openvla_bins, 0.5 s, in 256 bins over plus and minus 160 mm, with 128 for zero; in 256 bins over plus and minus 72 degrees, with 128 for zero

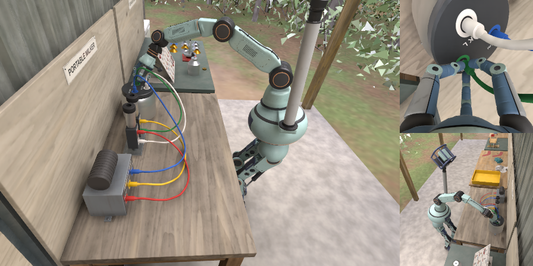R -347 -303 1273, -53 82 23, -66 -23 -71, 12, tips 0 -11 144, 14 5 145, -14 7 145. Base. Camera 1607, 8 -78 -63

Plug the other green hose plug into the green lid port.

127 126 124 138 149 125 40 128 123 129 138 131 131 119 132 131 128 128 128
